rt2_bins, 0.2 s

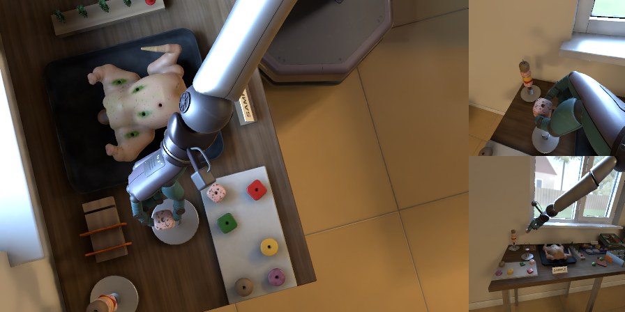R 741 222 229, 33 50 -80, 84 -54 0, 16, tips 16 25 124, 16 68 125, 6 45 63, -10 43 56, -22 42 51. Camera 667 311 1333, -7 -7 -99, -69 72 0

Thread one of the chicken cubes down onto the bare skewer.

0 128 128 119 128 128 128 253 128 128 128 128 128 128 128 128 128 128 128 128 128 128 128
